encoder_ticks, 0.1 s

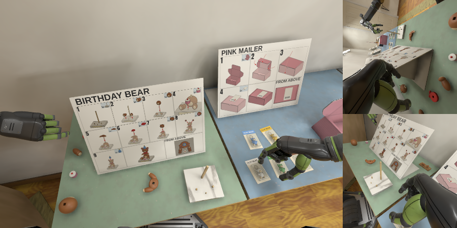R joints -20 42 32 125 94 -96 -20, 250 -292 154, -29 32 -90, 71 70 1, 32, tips 15 14 124, 15 79 125, 6 44 75, -10 40 66, -21 39 60. L joints -4 47 28 105 99 -98 -110, 366 373 168, 54 -20 -82, 29 96 -4, 36, tips 15 -11 124, 15 -82 125, 6 -43 74, -10 -40 66, -21 -39 60. Torso joints 467. Base. Head 0 53. Camera 88 1 628, 60 0 -80, 0 -100 0
1821,2520,2414,3471,3116,955,1817,32,15,14,124,15,79,125,6,44,75,-10,40,66,-21,39,60,2001,2580,2363,3244,3174,935,799,36,15,-11,124,15,-82,125,6,-43,74,-10,-40,66,-21,-39,60,467,0,0,2048,2048,2654

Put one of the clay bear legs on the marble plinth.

1827,2524,2408,3460,3116,956,1813,32,15,14,124,15,79,125,6,43,74,-10,40,67,-21,39,60,2008,2581,2353,3244,3171,939,803,36,15,-11,124,15,-82,125,6,-43,75,-10,-40,66,-21,-39,60,468,-25,26,2000,2048,2654
